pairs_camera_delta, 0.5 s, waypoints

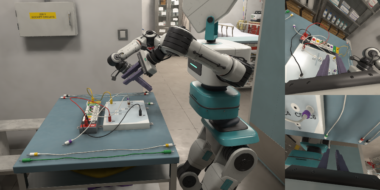R 40 -40 1461, 75 60 27, -8 -33 94, 26. L -84 -77 1250, -74 53 42, -27 -80 54, 26. Base. Camera 523, -2 -95 -32

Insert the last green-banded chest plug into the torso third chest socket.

R: position x=+3 y=+52 z=-16 rotation rx=-0.5 ry=+0.1 rz=-0.1 | L: position x=-62 y=+33 z=-78 rotation rx=+30.2 ry=-33.3 rz=-16.4 | base forward=+0 left=+0 turn_left=+0.0
